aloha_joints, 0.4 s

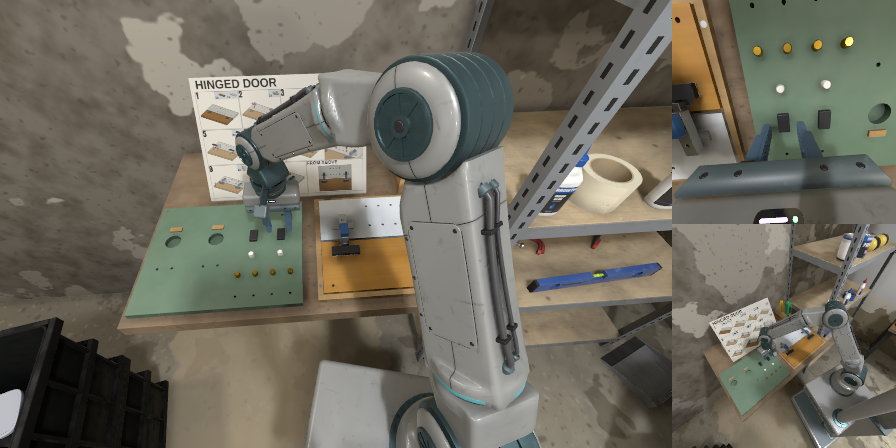R joints -26 31 25 100 -15 53 44, 424 363 36, 0 0 -100, -23 97 0, 36. Torso joints 444. Base. Camera -1 163 587, 63 10 -77, 16 -99 0
[-0.457, 0.535, 0.436, 1.738, -0.270, 0.926, 0.770, 0.33, 0.444, 0.000, 0.000, 0.000]

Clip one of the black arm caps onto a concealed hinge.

[-0.456, 0.536, 0.435, 1.742, -0.271, 0.917, 0.770, 0.33, 0.444, 0.000, 0.000, 0.000]
